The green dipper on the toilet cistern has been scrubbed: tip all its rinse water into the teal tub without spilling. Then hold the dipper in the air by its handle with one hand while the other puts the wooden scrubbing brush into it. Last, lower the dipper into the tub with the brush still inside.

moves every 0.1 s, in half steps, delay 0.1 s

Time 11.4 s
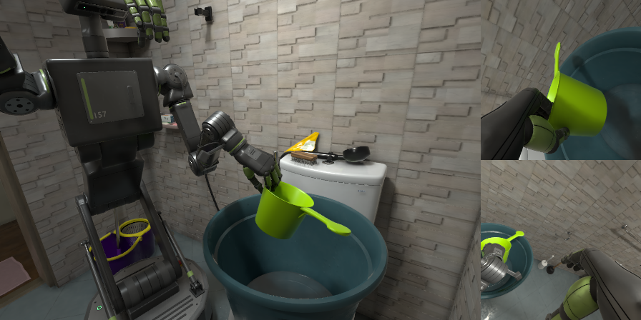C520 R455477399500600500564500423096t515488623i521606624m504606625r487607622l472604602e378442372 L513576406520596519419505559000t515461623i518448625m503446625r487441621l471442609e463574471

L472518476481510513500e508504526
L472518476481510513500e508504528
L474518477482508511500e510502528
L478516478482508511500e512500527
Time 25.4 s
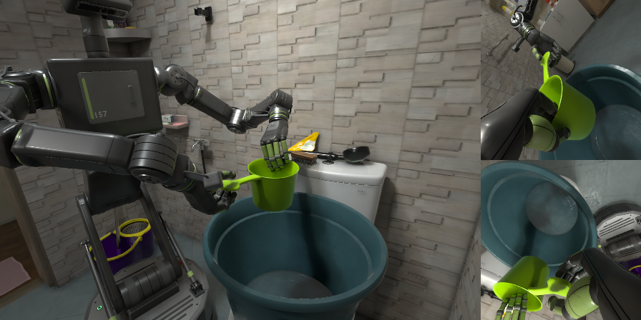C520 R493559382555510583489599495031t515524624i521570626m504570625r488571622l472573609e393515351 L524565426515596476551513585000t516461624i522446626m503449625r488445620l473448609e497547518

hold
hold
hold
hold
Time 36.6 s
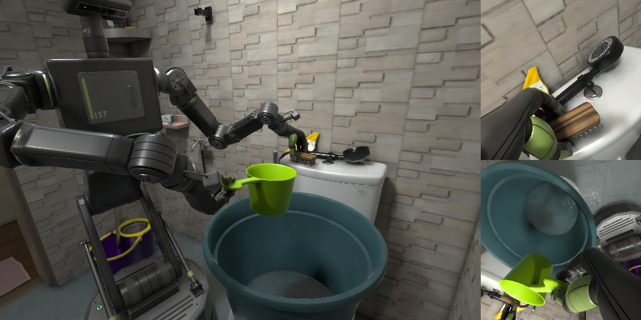C520 R493559381555510583489599495004t515535625i521553626m504554625r487548622l472550609e393515351 L557577484521597489427508432039t515482624i521428626m504428625r488430622l473429609e476564521

Lt502465489i499518495m500507497r500505499
Lt502465488i499520494m500509497r500506498l500502500
Li500521494
Ll500502500
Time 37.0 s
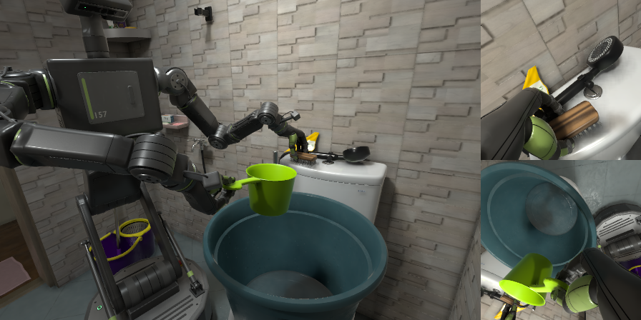C520 R493559381555510583489599495004t515535625i521553626m504554625r487548622l472550609e393515351 L557577484521597489427508432036t516479624i520428625m503428625r487430622l473431609e476564521

Lt501466488r501505499
L496494501
L496478499
L496460494
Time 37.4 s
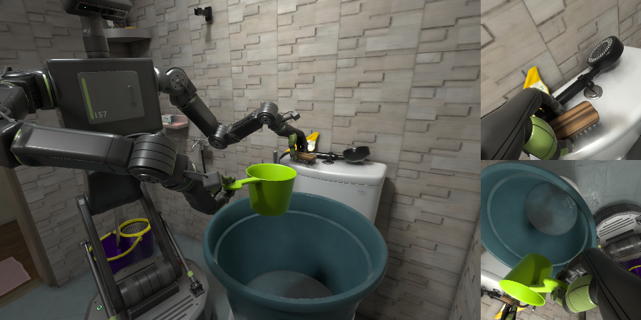C520 R493559381555510583489599495004t515535625i521553626m504554625r487548622l472550609e393515351 L557577484521597489427508432036t516479624i521428626m503429625r488430622l473432609e476564521

R497498501501500498500 L492444487503506499500
L485434476506514500500
R496498499503500497500 L477432461511526504500
L473434447517540506500t500466488
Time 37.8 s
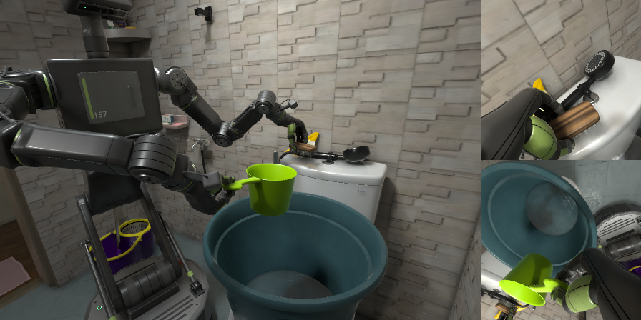C520 R493559382555510583490599495004t515535625i521553626m504554625r487548622l472550609e393515351 L555565480521597491422510438036t516479624i521428626m503429625r488430622l473432609e481561520

L471438440521548507500
R497496501501500498500 L470440438521548507500e549458491
R497496501501500496500 L469442435519548506500e558436502
R497498501 L469442435519548506500e565414513
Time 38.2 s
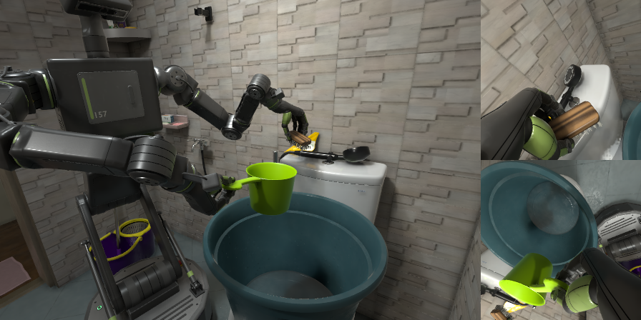C520 R493559381555508583491600496004t515535625i521553626m504554625r487548622l472550609e392515351 L548552467514599500405514471036t515479624i521428625m503428625r488430622l473432609e491553518

L466444436519550506500e560414503
R497498501501500496500 L466448438520550504500e549426491
L466456438520548502500e539448477
R496498499501500496500 L464462436519548500500e531466464
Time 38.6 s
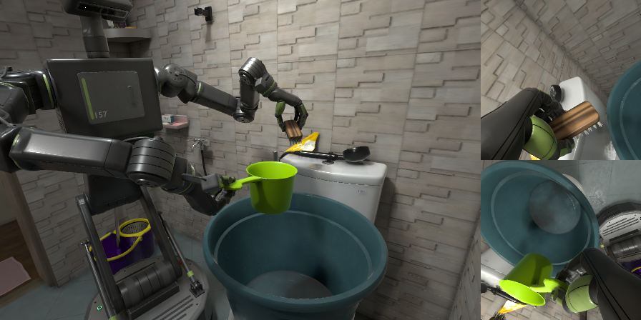C520 R493559382556507583493600497004t515535625i521553626m504554625r487548622l472550609e392516351 L542541454513598512401512509036t515479624i521428625m503428625r488430622l473432609e504536518

L465470434518550497500e526470466
L463480433517550493500t499466489m501509498e522466471
R497496501501500496500 L462488437516548490500e517474474
L461494439514548488500e511490468
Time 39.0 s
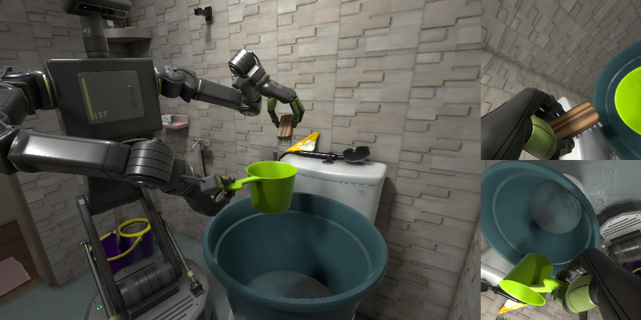C520 R493559381556506583494600497004t515535625i521553626m504554625r487548622l472550609e391517351 L535535440523595520412511546036t515479624i521428625m504428625r488429622l473432609e510528510

R496498501t505532485m500498500 L462500437514550488500
R496498501501500498500 L464504438514550488500
L463504439515548486500
L462502441515546486500
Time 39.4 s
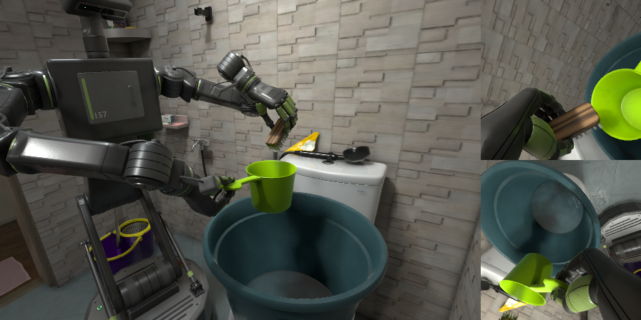C520 R493559381556505583495600497004t515535625i521553626m504554626r487548622l472550609e391517350 L528536427540590520436511576036t513479624i521428625m504428625r488429622l473432609e512527503

R497496501501500496500 L463502446513544487500
L469502452510540489500t502466488i499519495r500506498
L476502463509530490500
R497498501 L483500475506520494500
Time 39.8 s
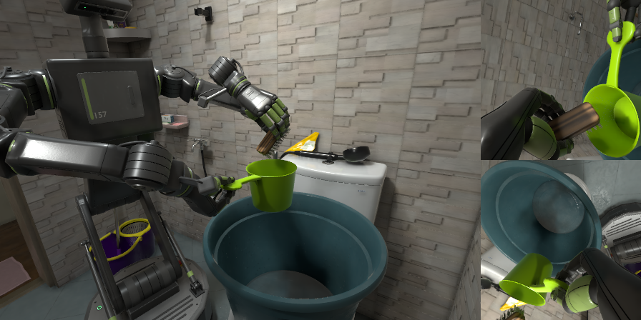C520 R493559381556504583497600498004t515535625i521553626m504554626r487548622l472550609e390518350 L521537415554583514464507593036t514479624i521428625m504428625r488429622l473432609e512529496

L489498488503512497500
hold
Rm500496498 L497498501
hold
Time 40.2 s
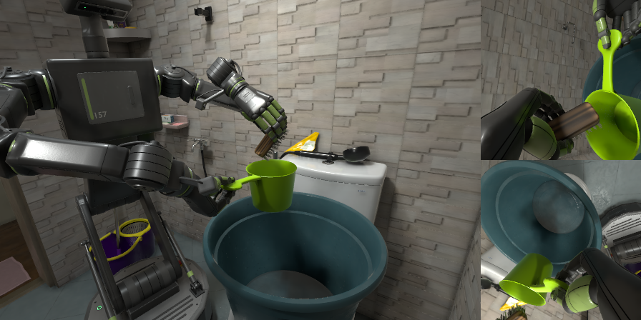C520 R493559381556504583497600498004t515535625i521553626m504554626r487548622l472550609e390518350 L520537413557582512471505596036t514479624i520428625m504428625r487429622l473432609e512529494

hold
hold
L496514505
L495532509499500497500
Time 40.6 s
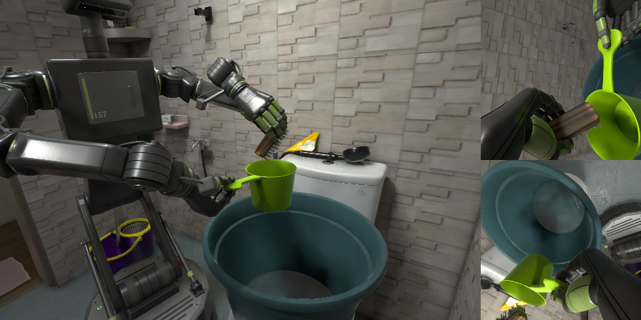C520 R493559381556504583497600498004t515535625i521553626m503554625r487548622l472550609e390518350 L520537413556582512471505596036t514479624i520428625m504428625r487429622l473432609e512529494

L495548509
L496558507499500497500
L496562505
L497562503
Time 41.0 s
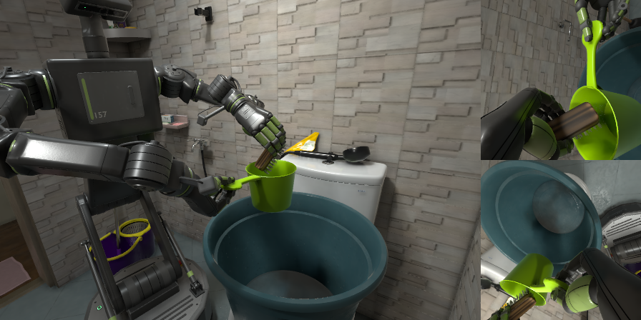C520 R493559382556504583497600498004t515535625i521553626m503554625r487548622l472550609e390518350 L520549414558581512471507596036t514479624i520428625m504428625r487429622l473432609e510533500

L498560499t503466489i500520495
L498558499e489514513
L497552501e492512512
L497544501e493512508
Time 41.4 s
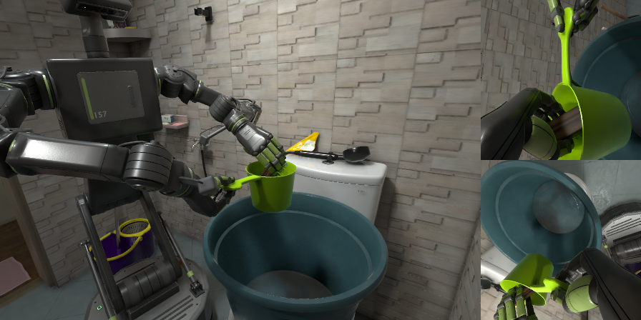C520 R493559381556504583497600498004t515535625i521553626m503554625r487548622l472550609e390518350 L520563414558581512471507596036t514479624i521428626m504428625r488429622l473432609e508537504

L497534501
L498524499
L498512499
hold
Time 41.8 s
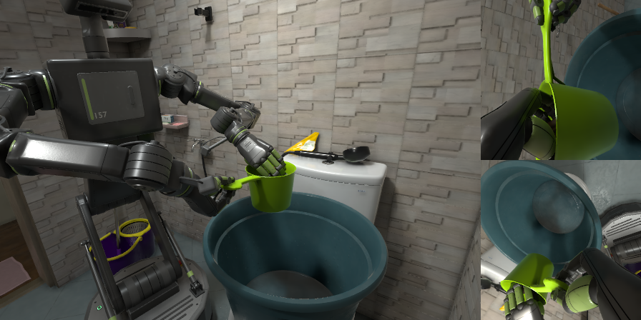C520 R493559382556504583497600498004t515535625i521553626m503554625r487548622l472550609e390518350 L520570414558581511471507596036t514479624i521428626m504428625r488429622l473432609e506539506

hold
hold
Lt501482496i500510498m500505499r500503499
Lt499500500i500501500m500501500r500501500
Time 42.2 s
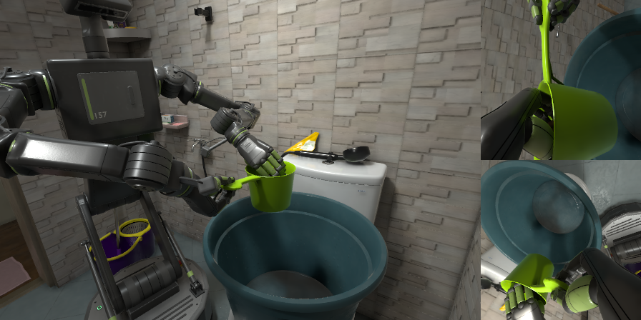C520 R493559381556504583497600498004t515535625i521553626m503554625r487548622l472550609e390518350 L520570414558581511471507596036t514479624i521428626m504428625r488429622l473432609e506539506

Lt500502500i500498500m500498500r500498500l500498500
Lt500503500i500496500m500495500r500495500l500495500
Lt500509500i500490500m500489500r500493500l500485500
Li500490500m500490500r500490500l500487500
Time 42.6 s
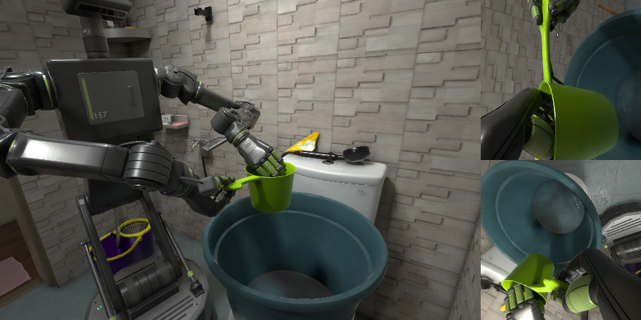C520 R493559381556504583497600498004t515535625i521553626m503554625r487547622l472550609e390518350 L520570414558581511471507596046t515484625i521423626m504423626r487425622l473426610e506539506

Lt500505500i500494500m500495500r500493500
Li500499500l500496500
Lt501499500
hold
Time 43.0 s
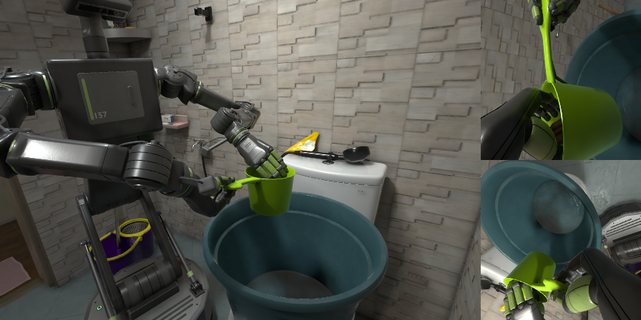C520 R493559381556504583497600498004t515535625i521553626m503554625r487547622l472550609e391518350 L520570414558581511471507596057t514489625i521417626m504418626r487418622l473416609e506539506

hold
Lt500499500
L497488501
L497472501
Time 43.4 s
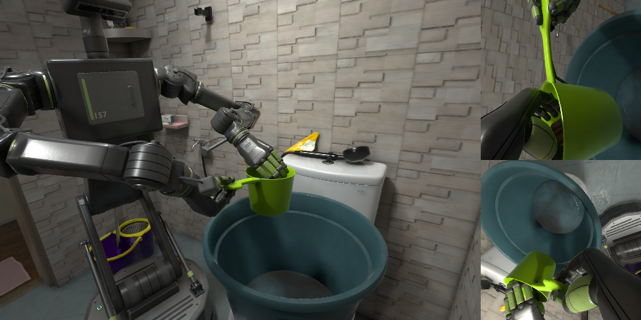C520 R493559381556504583497600497004t515535625i521553626m503554625r487547622l472550609e391518350 L520570414557581511471507596056t515489625i521418626m504418626r487418622l473416610e506539506

L496458499
L496448499
L497444503
L500440506
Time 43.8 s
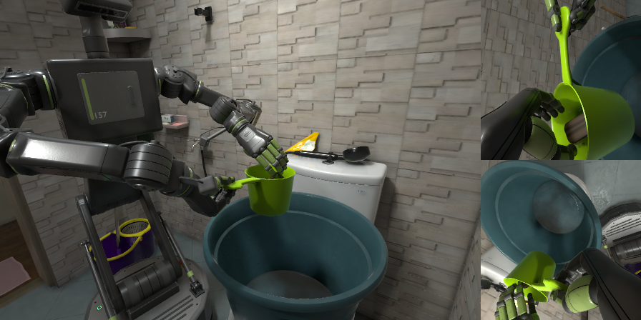C520 R493559381556504583497600498004t515535625i521553626m503554625r487547622l472550609e391518350 L520561414558581511472507596056t515488625i521418626m504418626r487418622l473416610e508537504

R499498504502502501500 L504440520
R503498509501508503500 L509440543
R510500516499516504500 L515444564
R514502521498522508500 L521450578
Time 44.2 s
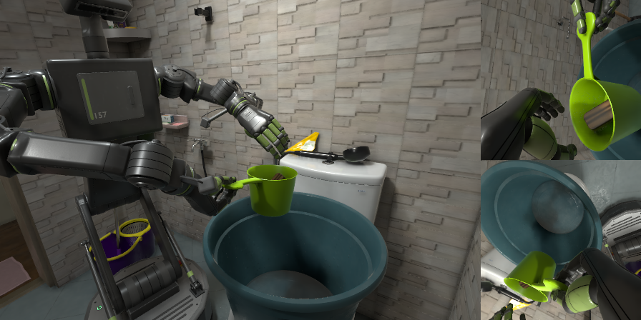C520 R494559383559505580495600498004t515535625i521553626m503554625r487547622l472550609e391517350 L522548421558581511472507596056t515488625i521418626m504418626r487418622l473416610e510531508

R517502525497528510500 L523454583
R520502528496530511500 L523454583
R522504530496532513500 L521456578
R524504531496534513500 L519458571
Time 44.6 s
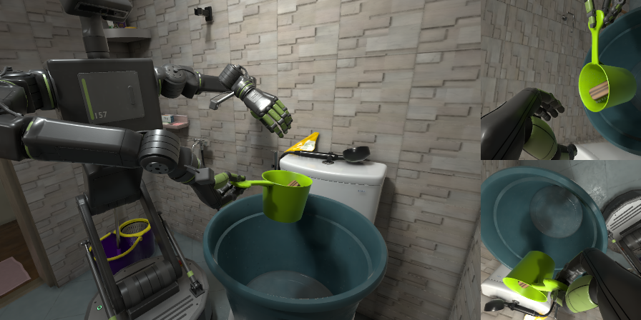C520 R500561388574513566486599496004t515535625i521553626m503554625r487547622l472550609e392512350 L528539439558581511471507596056t515488625i521418626m504418626r487418622l473416610e506512529

R524504531496534511500t504532486r500499500e545436523 L515466557
R522504530496532511500 L509474543
R522506530496532513500 L506484527
R524510531498534514500
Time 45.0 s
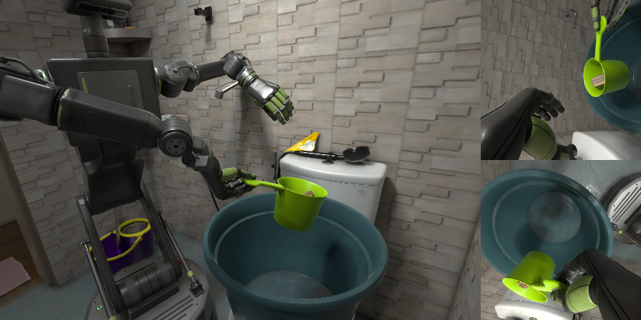C520 R506563394586523545475597497004t515535625i521553626m503554625r487548622l472550609e401498355 L531533451557581512471507596055t515488625i521418626m504418626r487418622l473416610e495489544

R524514529496534513500e561454564
R524524529496534513500e558474567
R522532528496532513500e555492569
R521536526496530511500e549512562
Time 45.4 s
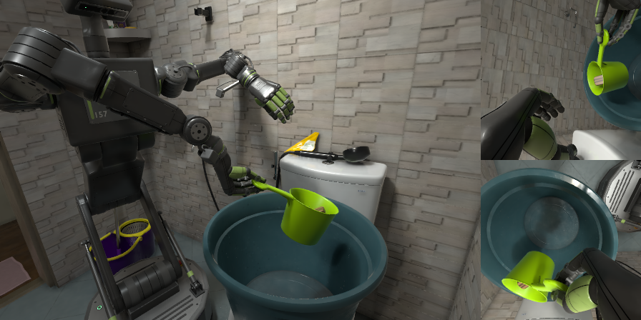C520 R513569400592535519464593501004t515534625i521553626m503554625r487548622l472550609e417488372 L531533452557581512471507596055t515488625i521418626m504418626r487418622l473416610e494487545

R518532521498524508500e536526545
R512526514498518506500e524532529
R506516508499512504500e513524517
R499506504e506512508 Le499504502
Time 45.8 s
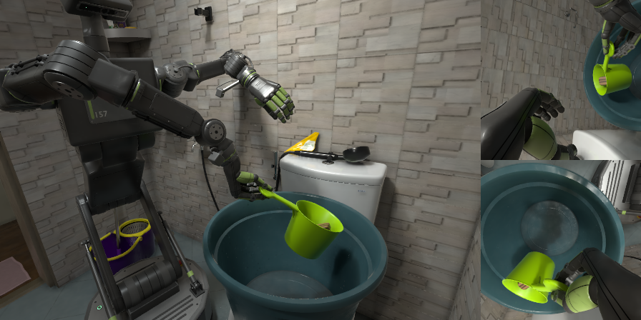C520 R516575403591540506460591505004t515534625i521553626m503554625r487548622l472550609e422492379 L531533452557581512471507596055t515488625i521418626m504418626r487418622l473416610e494487545

R497498501
R497496501
hold
R497500501 L498500499
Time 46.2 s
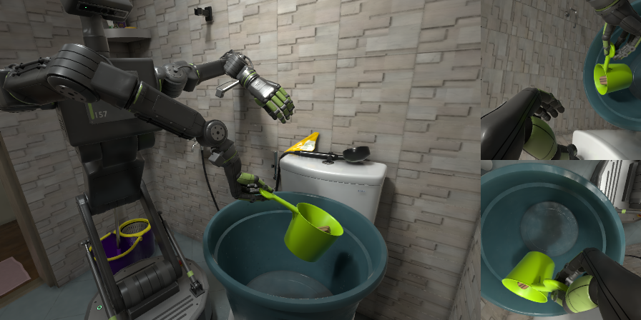C520 R516576403591541505459591505004t515534625i521553626m503554625r487548622l472550609e423494379 L531533452557581512471506596055t515488625i521418626m504418626r487418622l473416610e494488545

R497512501e501514503 L498510499e497512501
R498526499e501530503 L496526501e497528503
R498538499e502542501 L496538501e497540503
R498544499e501548503 L498546499e499542502
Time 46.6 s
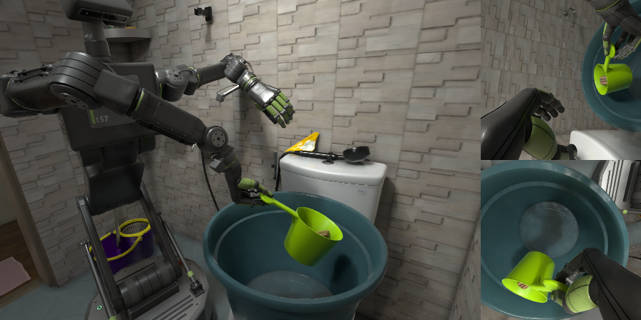C520 R516581403591541505459591505004t515534625i521553626m503554625r487548622l472550609e423497379 L531537452557581512471506596055t515488625i521418626m504418626r487418622l473416610e494491545

R496552501e501554503 L498554499e500544500
R497548501e501550503 L496548499e499544502
R498542499e501546503 L496542501e497542501
R498540499e501544503 L496540501e497542503
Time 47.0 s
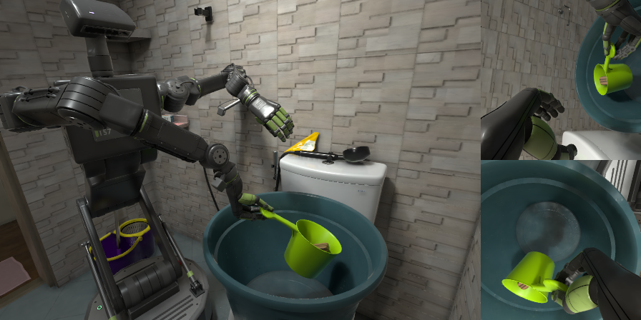C520 R516592403591541505459591505004t514534625i521553626m503554625r487548622l472550609e423508380 L531549451557581512471507596055t515488625i521418626m504418626r487418622l473416610e494501545

R498538499e502542501 L498540499e497542501
R498540499e501544503 L498540499e499542502
R498536499e502540501 L498536499e497538501
R498532499e500536500 L496532499e497538503
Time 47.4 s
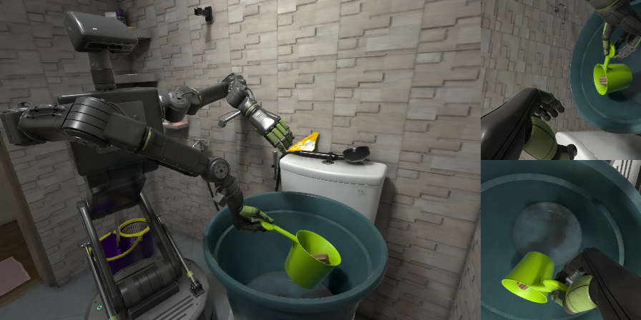C520 R516602403591541505459591505004t514534625i521553626m503554625r487548622l472550609e423518380 L531558452557581512471507596055t515488625i521418626m504418626r487418622l473416610e494511545

R497522501e498528499 L496522501e497534503
R497508501e500514500 L496508501e496518505
L498498499e498500499
Le499498502
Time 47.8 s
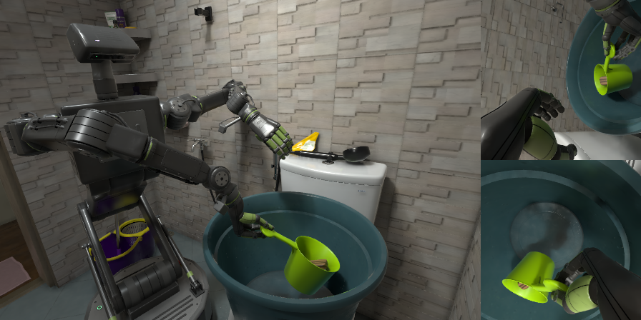C520 R516606403591541505459591505004t514534625i521553626m503554625r487548622l472550609e423524379 L531563452557581512471507596055t515488625i521418626m504418626r487418622l473416610e494518545

hold
hold
R498516499e501522498
R498534499e501544496
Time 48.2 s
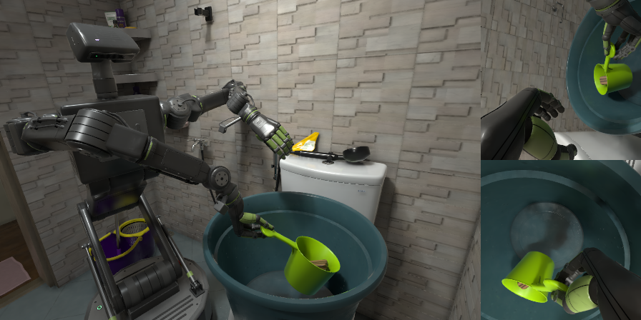C520 R516606403591541505459591505004t514534625i521553626m503554625r487548623l472550609e423524379 L531563452557581512471507596055t515488625i521418626m504418626r487418622l473416610e494518545

R499552497e499564496 Le497492501
R501562496499502497500e498578499 L498498499
R501562496e498574506
R499556497e494566506
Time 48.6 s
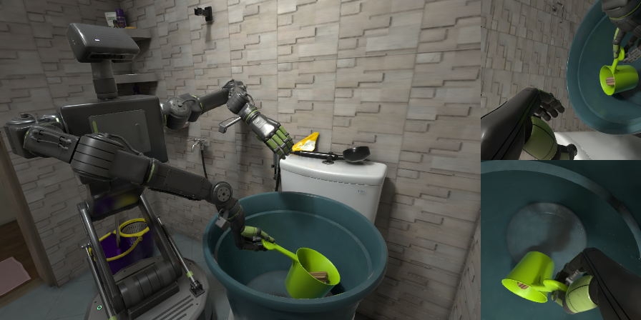C520 R517619403591540504459591505004t514534625i521553626m503554625r487548623l472550609e422537378 L531563452557581512471506596055t515488625i521418626m504418626r487418622l473416610e494518545

R500540500e495550509
R498530499e499536510
R498522499e498530508
R498520499e498528508
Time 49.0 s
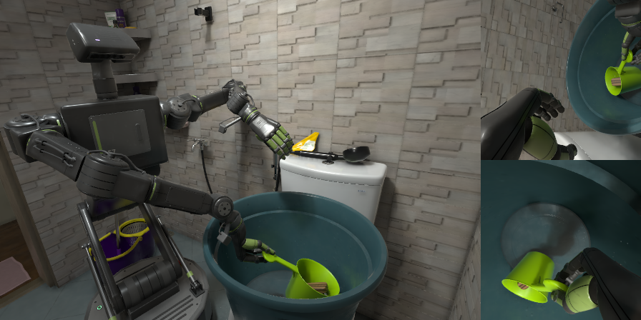C520 R517627402591540504460591505004t514534625i521553626m503554625r487548623l472550609e421548380 L531563452557581512471507596055t515488625i521418626m504418626r487418622l473416610e494518545

R498512499e498518506
Rt506532486r501498498
hold
hold
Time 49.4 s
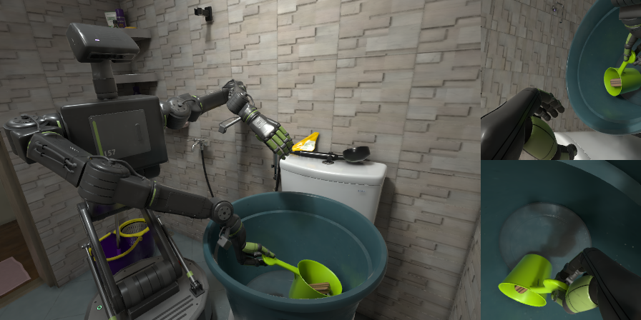C520 R517630403592540504460591505004t514534625i521552626m503554625r487548622l472550609e421552381 L531563452557581512471507596055t515488625i521418626m504418626r487418622l473416610e494518545

Rt505528489i498477489m500500499r500502501l500501500
R498498499t498489500i500506501m500507500r500508501l500506500
Rt496476501i499506501r500509502l496512503
Rt497473501i499515503m500511503r500514504l497512503
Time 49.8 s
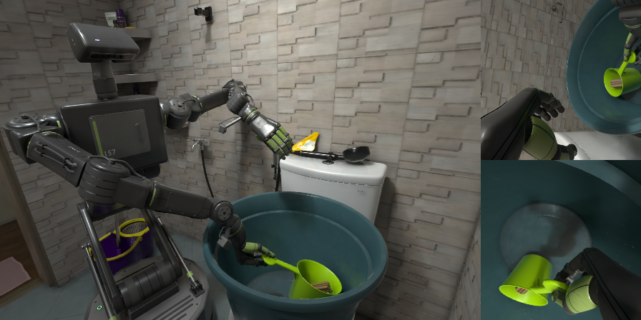C520 R517630402592540504460591505009t513531625i521554626m503558625r487553623l472553609e421552381 L531563452557581512471507596055t515488625i521418626m504418626r487418622l473416610e494518545

Rt497473499i500514503m500514505r499514504l498513502
Rt497482498i501515502m500514504r498514503l499513500
Rt498492499i502513501m500515503r497514502l500513500
Rt499499499i501511500m500515502r498515501l501513499
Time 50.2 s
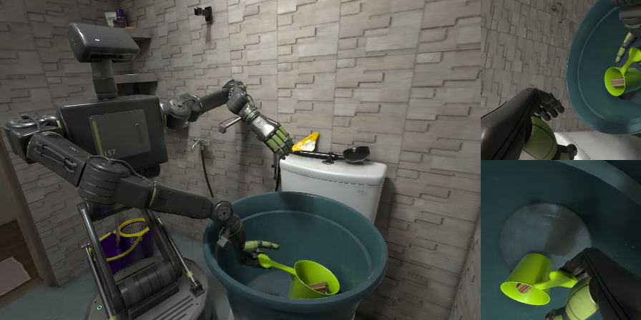C520 R517630402592540504460592505060t509500624i521574629m503576630r485572628l469572612e421552381 L531563452557581512471507596055t515488625i521418626m504418626r487418622l473416610e494518545

Rt500503500i501511500m499515501r498515500l502512498
Ri501510499m499515500r498515499l503509498
Ri501511499m499515499r498515499l502509498
Ri501514498m500515498r498515498l500509497
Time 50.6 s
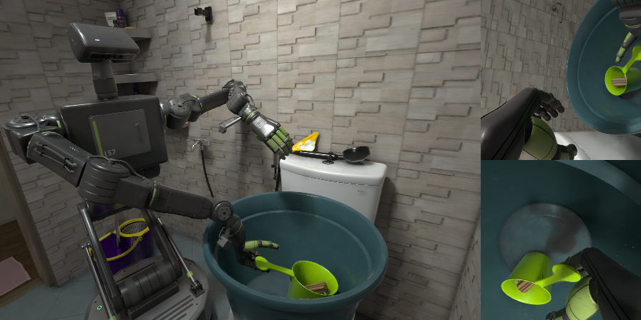C520 R517630402592540504460592505072t509502624i522585629m502593631r483589628l471584610e421552381 L531563452557581512471507596055t515488625i521418626m504418626r487418622l473416610e494518545

Ri501514497m500515497r498515497
Ri501512497m500515496r498514496l499505498
R498502499501500503500i501510497m499515496r498514495
R498506499501500504500i501509497m499515495r498514494e501516509
